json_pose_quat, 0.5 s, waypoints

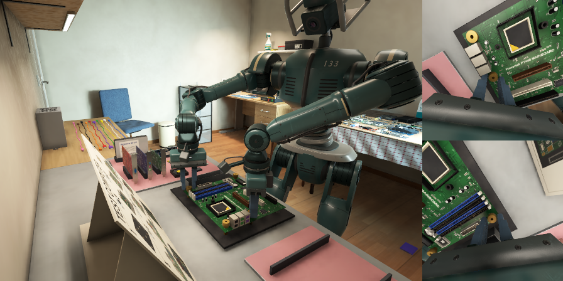R 508 -210 56, 0 0 -100, 80 -60 0, 23. L 488 24 57, 0 1 -100, -82 -58 0, 23. Base. Camera 1000 319 443, -71 -63 -31, -66 75 1
{"right": {"position": [0.508, -0.210, 0.056], "rotation": [0.000, -0.893, -0.449, 0.001], "gripper": 0.023}, "left": {"position": [0.488, 0.024, 0.057], "rotation": [0.002, -0.888, 0.459, 0.002], "gripper": 0.023}, "base": [0.000, 0.000, 0.000]}

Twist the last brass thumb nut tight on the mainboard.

{"right": {"position": [0.513, -0.211, 0.056], "rotation": [0.001, -0.501, -0.866, 0.000]}, "left": {"position": [0.486, 0.019, 0.057], "rotation": [0.000, -0.997, -0.071, 0.004], "gripper": 0.022}}
